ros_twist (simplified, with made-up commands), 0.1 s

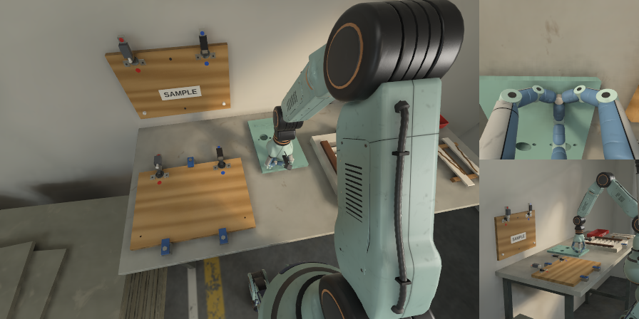R 439 -17 16, 1 0 -100, 48 88 0, 11, tips 0 -14 133, 12 7 133, -11 6 133. Base. Camera 41 198 679, 55 -10 -83, -17 -98 0

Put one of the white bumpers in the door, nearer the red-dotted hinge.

twist: {linear: {x: 0.000, y: 0.000, z: 0.000}, angular: {x: 0.00, y: 0.00, z: 0.00}}
gripper: {position: 0.000}
thumb: {thumb_x: 0.000, thumb_y: -0.010, thumb_z: -0.011}
index: {index_x: -0.004, index_y: -0.003, index_z: -0.016}
middle: {middle_x: 0.001, middle_y: -0.003, middle_z: -0.016}
cmd_vel: {linear: {x: 0.000, y: 0.000}, angular: {z: 0.00}}
